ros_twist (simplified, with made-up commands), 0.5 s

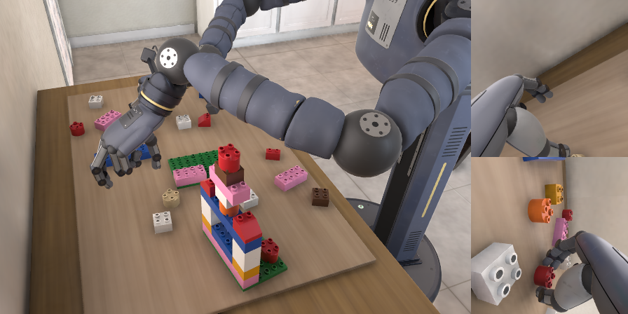R 656 -91 28, 28 -62 -73, 91 41 0, 32, tips 14 23 124, 22 69 124, 6 71 125, -10 43 56, -22 42 51. L 679 249 102, -1 0 -100, -94 -35 1, 76, tips 15 -1 124, 24 -92 126, 6 -92 125, -10 -40 66, -21 -39 60. Base. Camera 587 833 576, -13 -78 -62, -99 16 1

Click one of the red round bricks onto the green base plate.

right_twist: {linear: {x: 0.001, y: -0.001, z: 0.002}, angular: {x: 0.33, y: 0.15, z: -0.05}}
right_gripper: {position: 0.049}
right_thumb: {thumb_x: 0.001, thumb_y: -0.005, thumb_z: 0.000}
right_index: {index_x: 0.003, index_y: 0.019, index_z: 0.000}
right_middle: {middle_x: 0.000, middle_y: 0.004, middle_z: 0.000}
right_ring: {ring_x: 0.001, ring_y: -0.005, ring_z: 0.018}
right_little: {little_x: 0.000, little_y: -0.005, little_z: 0.012}
left_twist: {linear: {x: 0.000, y: 0.000, z: 0.000}, angular: {x: 0.00, y: 0.00, z: 0.00}}
left_gripper: {position: 0.076}
left_thumb: {thumb_x: 0.000, thumb_y: 0.000, thumb_z: 0.000}
left_index: {index_x: 0.000, index_y: 0.000, index_z: 0.000}
left_middle: {middle_x: 0.000, middle_y: 0.000, middle_z: 0.000}
left_ring: {ring_x: 0.000, ring_y: 0.000, ring_z: 0.000}
left_little: {little_x: 0.000, little_y: 0.000, little_z: 0.000}
cmd_vel: {linear: {x: 0.000, y: 0.000}, angular: {z: 0.000}}
